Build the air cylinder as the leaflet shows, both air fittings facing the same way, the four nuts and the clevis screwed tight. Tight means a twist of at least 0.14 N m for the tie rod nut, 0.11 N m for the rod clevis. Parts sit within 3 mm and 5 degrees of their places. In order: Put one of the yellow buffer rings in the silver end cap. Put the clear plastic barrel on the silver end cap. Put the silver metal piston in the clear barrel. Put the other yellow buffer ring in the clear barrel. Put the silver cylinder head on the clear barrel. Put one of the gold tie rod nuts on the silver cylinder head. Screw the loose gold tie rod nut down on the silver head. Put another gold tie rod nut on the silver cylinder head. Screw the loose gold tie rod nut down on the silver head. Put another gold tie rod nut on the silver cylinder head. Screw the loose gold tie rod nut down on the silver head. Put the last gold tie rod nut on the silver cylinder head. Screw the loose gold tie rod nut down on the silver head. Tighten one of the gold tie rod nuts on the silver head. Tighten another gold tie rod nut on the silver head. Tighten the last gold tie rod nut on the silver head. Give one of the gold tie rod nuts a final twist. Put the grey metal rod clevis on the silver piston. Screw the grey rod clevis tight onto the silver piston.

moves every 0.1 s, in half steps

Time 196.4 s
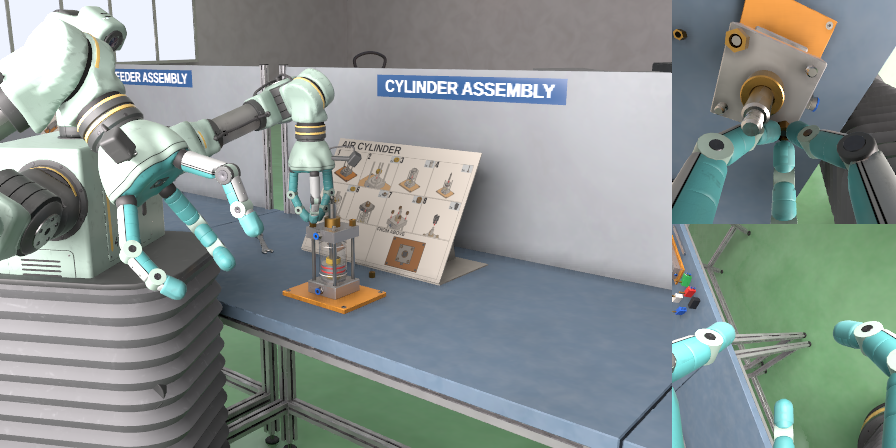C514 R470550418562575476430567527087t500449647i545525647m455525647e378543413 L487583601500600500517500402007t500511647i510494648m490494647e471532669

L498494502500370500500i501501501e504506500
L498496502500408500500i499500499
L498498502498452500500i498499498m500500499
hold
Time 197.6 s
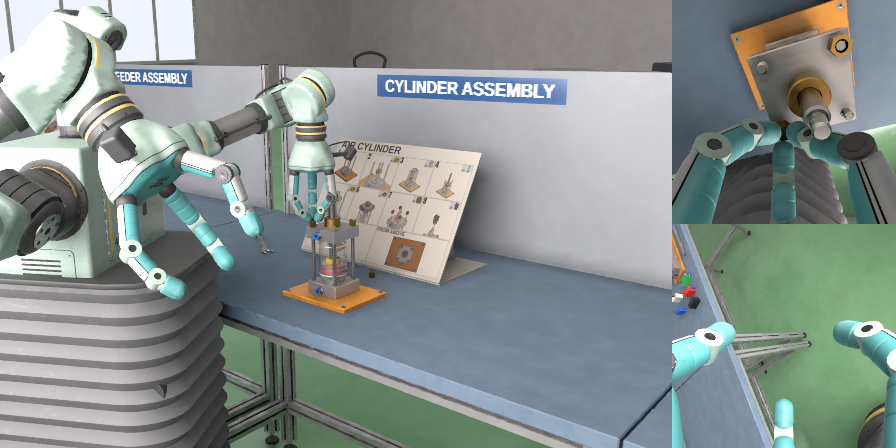C514 R470550418562575476430567527087t500449647i545525647m455525647e378543413 L487584601500600500586500449006t500511647i510494646m491494646e472534669

L498518502500614500500
L498512502500636500500
L498510502500642500500i499502500
L500504502500636500500m502501500
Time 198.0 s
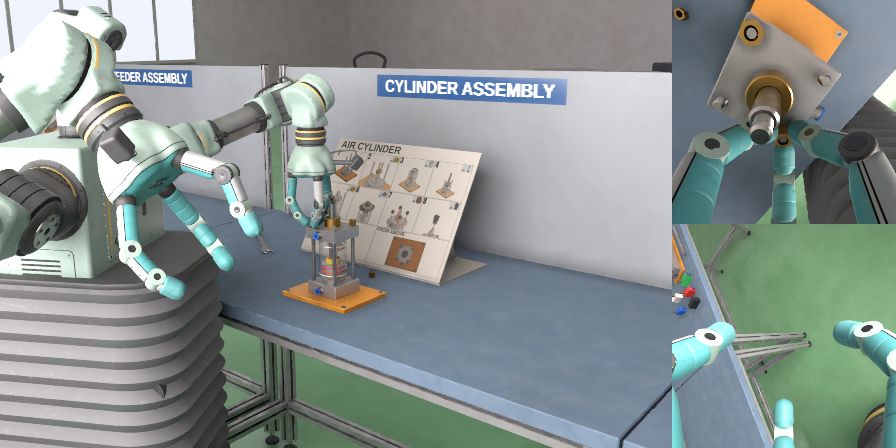C514 R470550418562575476430567527087t500449647i545525647m455525647e378543413 L487586601500600501523500403010t500512647i511492647m488494647e471534669

L498496502500596500500t500498499i497503499
L498490502500540500500
L498484502498468500500t500497498i499506499m504500499e496490500
L500478502498408500500t500496498i499507499m505500499
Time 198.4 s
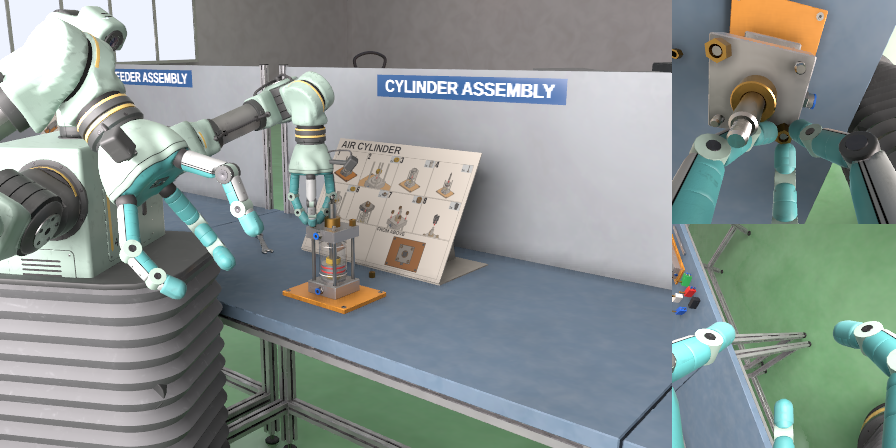C514 R470550418562575476430567527087t500449647i545525647m455525647e378543413 L487584601500600500508500400010t500513647i511493648m488494648e471532669

L500482502500374500500i498507498m505501498
L498492502500370500500i498504498m504501498
L498498500500408500500t500501500i500499499m500500499
L498500502500452500500i500497500m498500500
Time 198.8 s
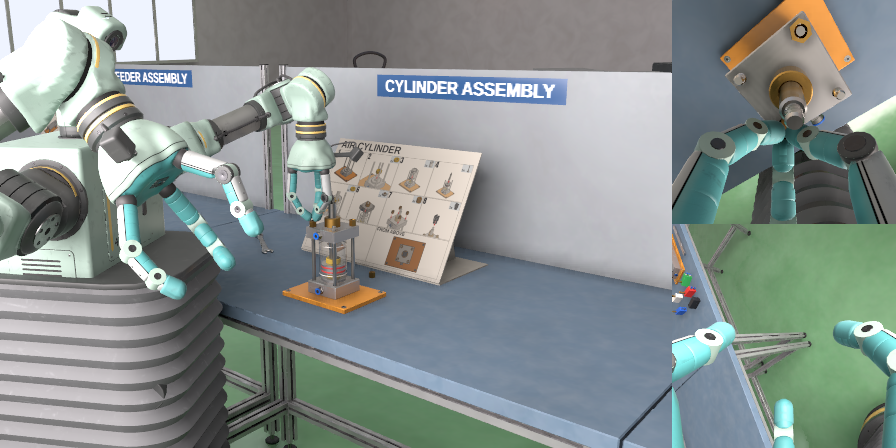C514 R470550418562575476430567527087t500449647i545525647m455525647e378543413 L487583601500600500569500427004t500510646i509497646m492495646e471533669

Lt500501501
hold
hold
L494474498t500505500i505497501m496497501
L492446494t500509500i508495501m492495501
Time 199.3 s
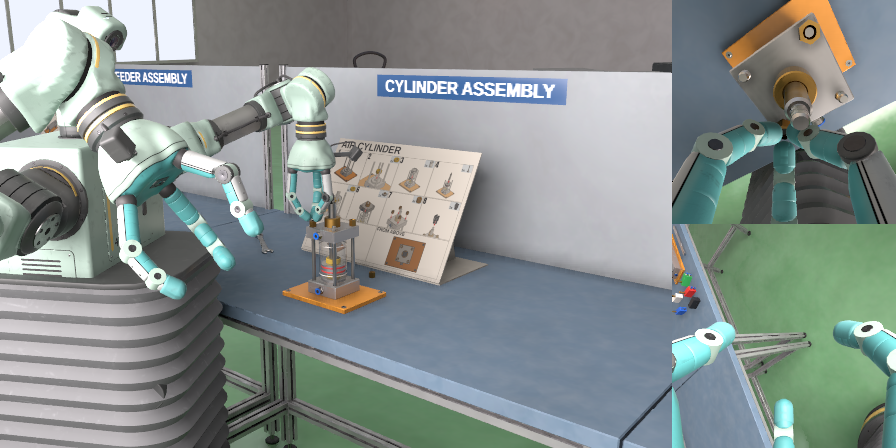C514 R470550418562575476430567527087t500449647i545525647m455525647e378543413 L487582601500600500571500430007t500512647i510494646m490494646e471532669

L488410486m493496500
L490396486
L524420519500498500500i502499500
L563464559
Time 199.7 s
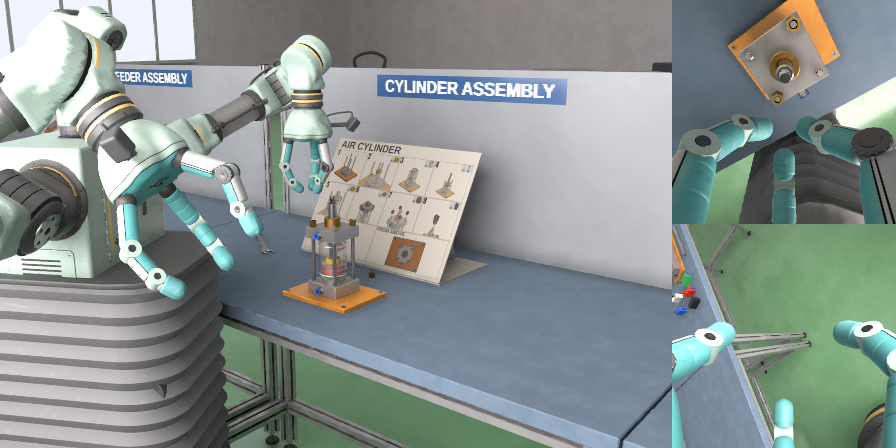C514 R470550418562575476431567527087t500449647i545525647m455525647e378543413 L487566599500600500571500430023t500520647i517490647m483490646e470524666

L588520590500496500500
L592562596
L584592588
L574610578500498498500
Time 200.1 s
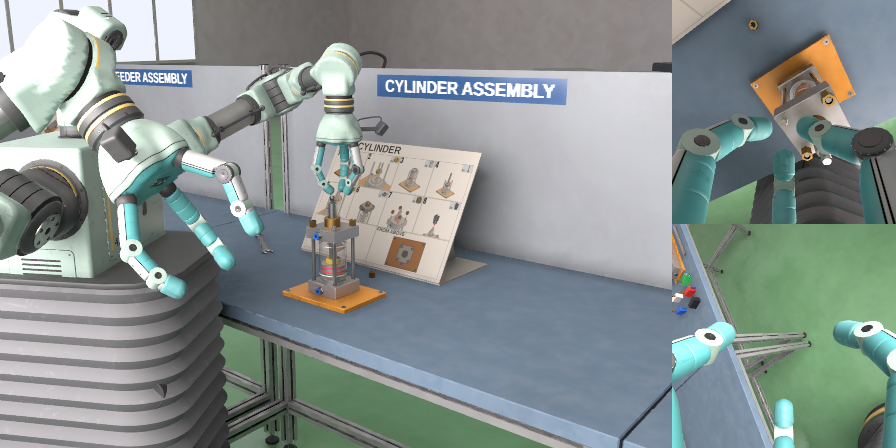C514 R471549419562575476430567527087t500449647i545525647m455525647e378543413 L502574615499600500573500431023t500520647i517490647m483490646e466530673

L563622567500498498500
L555630561
L545632555502498498500
L539630547
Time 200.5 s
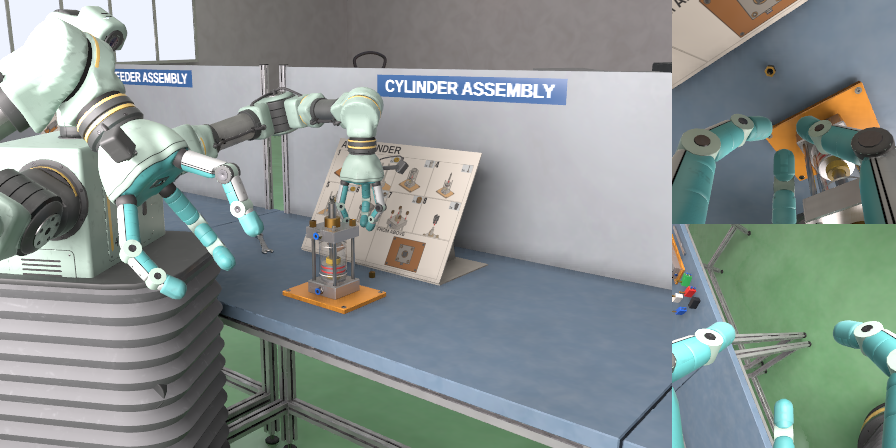C514 R470550418562575476430567527087t500449647i545525647m455525647e378543413 L513597626499600500573500432023t500520647i517490647m483490646e465542677

L529610535500498498500
L519586524
L510548514
hold
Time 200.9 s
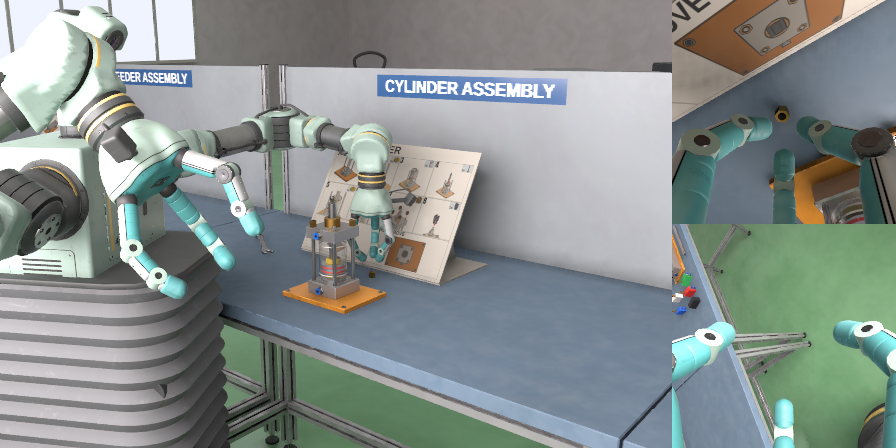C514 R471550419562575476430567527087t500449647i545525647m455525647e378543413 L518613631500600500574500433023t500520647i517490647m483490646e466549678

hold
L498498500
hold
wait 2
L498514502500512500500
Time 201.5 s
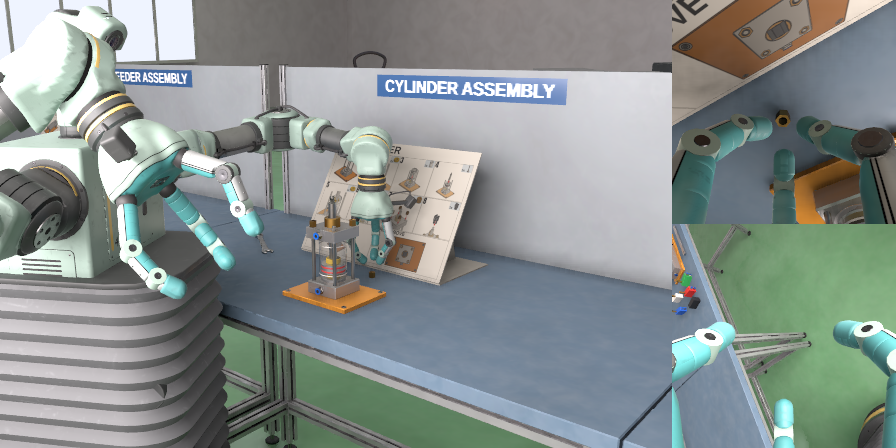C514 R470550418562575476430567527087t500449647i545525647m455525647e378543413 L518614631500600500574500433023t500520647i517490647m483490646e466550678

L496530502500524500500
L496538504500524502500
L498532502
L500524502500504500500
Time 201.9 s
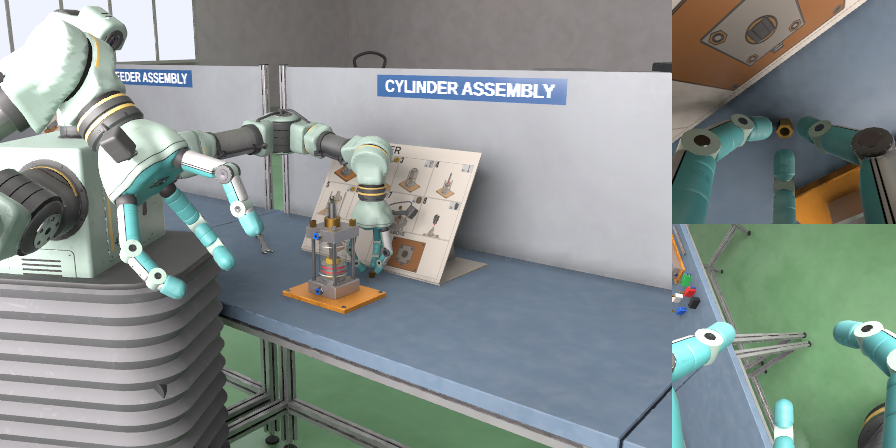C514 R470550418562575476430567527087t500449647i545525647m455525647e378543413 L518620631499600500566500425023t500520647i517490647m483490646e466552678

L498518500
L498510500
L498504500
hold
hold
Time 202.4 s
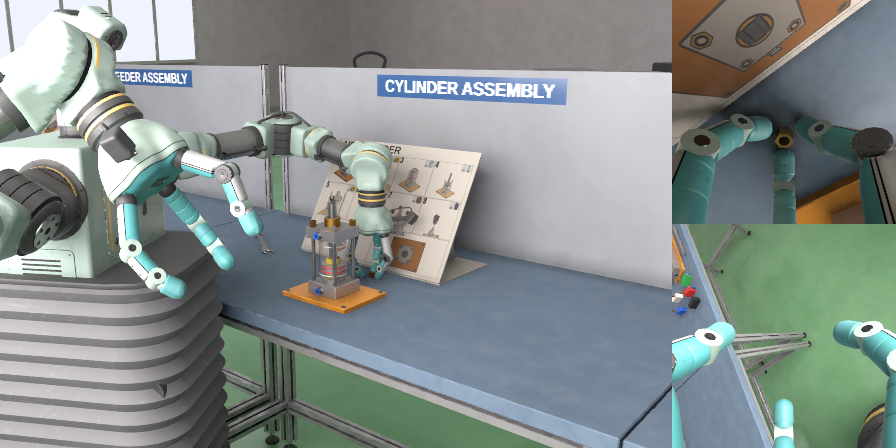C514 R470549418562575476431567527087t500449647i545525647m455525647e378543413 L518623631500600500565500424023t500520647i517490647m483490646e466553678

Lt500495500i496503500m504502500
hold
Lt500495500i495503500m504502500
Lt500495500i495503500m504502500
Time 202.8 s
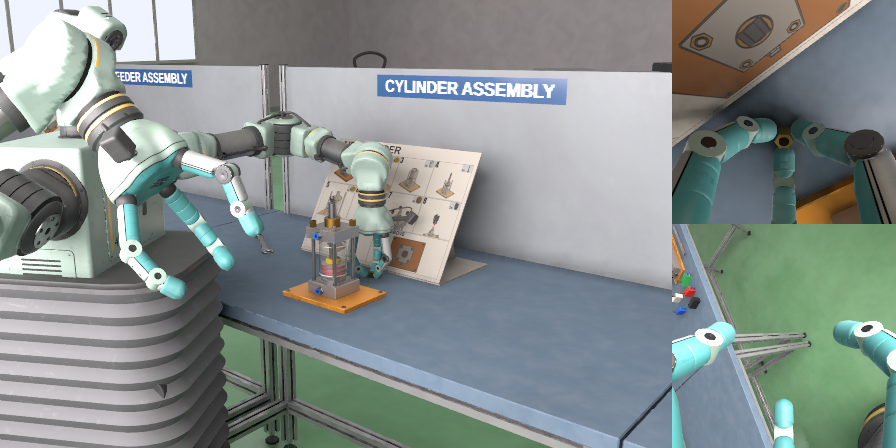C514 R470550418562575476430567527087t500449647i545525647m455525647e378543413 L518623631500600500565500424014t500515647i513493647m487492647e466553678

Lt500495500i495503500m504502500
Lt500495500i495503500m504502500
Lt500498498i497502498m503502498
Lt500493496i490505494m509505495
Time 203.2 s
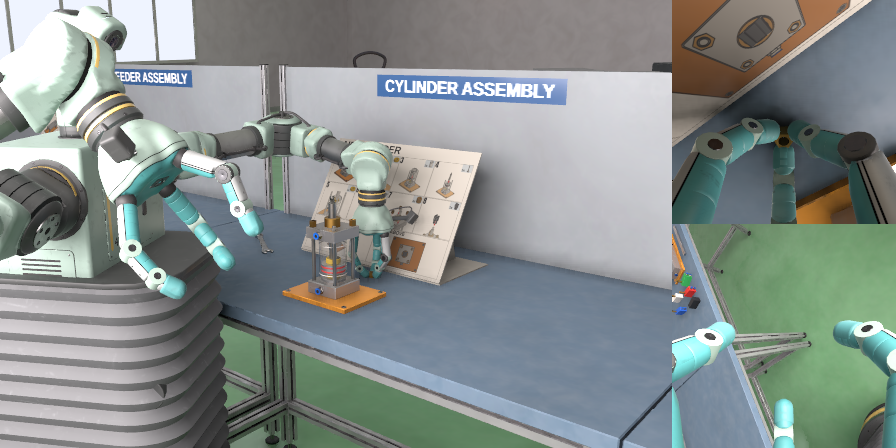C514 R470550418562575476431567527087t500449647i545525647m455525647e378543413 L518623631500600500565500424010t500513647i511494647m488493647e466553678

Lt500488493i485509490m515509490
Lt500487493i483509489m516509490
Li484509490
hold
